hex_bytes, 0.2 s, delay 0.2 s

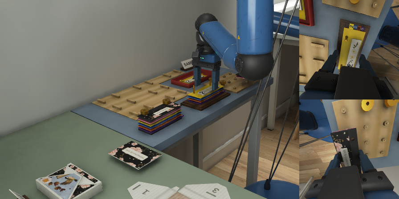R 396 452 1353, 0 100 0, -72 0 69, 57. L 185 441 1197, 0 100 0, 74 0 -68, 66. Base. Camera 504, -2 38 93, 100 6 0

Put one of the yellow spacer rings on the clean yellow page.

8008008008008008006F789672878C80480363DABA800800800
